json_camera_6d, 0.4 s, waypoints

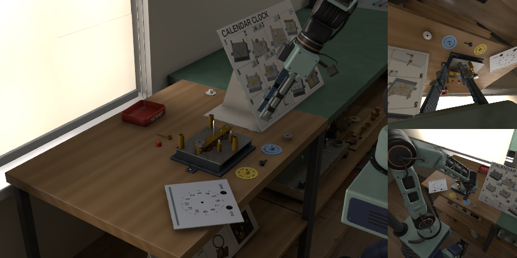R 181 -51 1298, -46 78 42, -4 46 -89, 33. Base. Camera 671, 0 -89 -46
{"arm": {"position": [0.181, -0.051, 1.298], "rotation": [0.888, 0.424, 0.181, -0.037, 0.458, -0.888], "gripper": 0.033}, "base": [0.000, 0.000, 0.000]}

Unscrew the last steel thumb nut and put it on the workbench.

{"arm": {"position": [0.037, -0.034, 1.228], "rotation": [0.980, 0.117, -0.162, -0.198, 0.461, -0.865], "gripper": 0.033}, "base": [0.000, 0.000, 0.000]}
